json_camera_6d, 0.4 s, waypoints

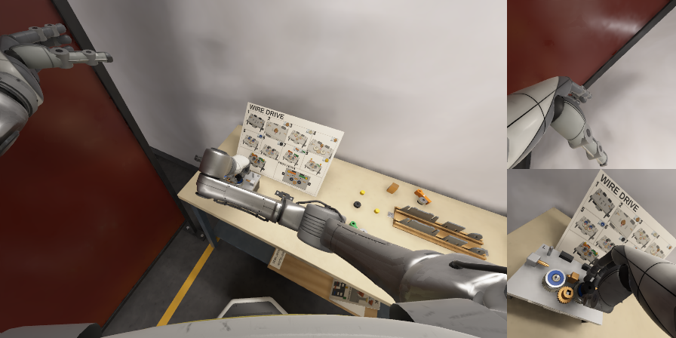R -60 32 809, 0 62 78, 59 -64 50, 21, tips 15 30 134, 27 68 136, 7 67 136, -11 46 60. L -314 -227 365, 51 -61 61, 85 45 -27, 104, tips 9 10 133, 25 -112 135, 6 -113 135, -11 -113 131. Base. Camera 781, 0 -62 -78
{"right": {"position": [-0.060, 0.032, 0.809], "rotation": [-0.809, -0.459, 0.367, 0.587, -0.635, 0.501], "gripper": 0.021, "thumb": [0.015, 0.030, 0.134], "index": [0.027, 0.068, 0.136], "middle": [0.007, 0.067, 0.136], "ring": [-0.011, 0.046, 0.060]}, "left": {"position": [-0.314, -0.227, 0.365], "rotation": [0.113, -0.655, -0.747, 0.853, 0.450, -0.266], "gripper": 0.104, "thumb": [0.009, 0.010, 0.133], "index": [0.025, -0.112, 0.135], "middle": [0.006, -0.113, 0.135], "ring": [-0.011, -0.113, 0.131]}, "base": [0.000, 0.000, 0.000]}

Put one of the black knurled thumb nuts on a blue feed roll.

{"right": {"position": [-0.061, 0.030, 0.807], "rotation": [-0.997, -0.059, 0.048, 0.077, -0.782, 0.619], "gripper": 0.030, "thumb": [0.014, 0.025, 0.134], "index": [0.026, 0.073, 0.136], "middle": [0.007, 0.073, 0.135], "ring": [-0.011, 0.045, 0.062]}, "left": {"position": [-0.314, -0.227, 0.365], "rotation": [0.114, -0.655, -0.747, 0.853, 0.450, -0.265], "gripper": 0.104, "thumb": [0.009, 0.010, 0.133], "index": [0.025, -0.112, 0.135], "middle": [0.006, -0.113, 0.135], "ring": [-0.011, -0.113, 0.131]}, "base": [0.000, 0.000, 0.000]}
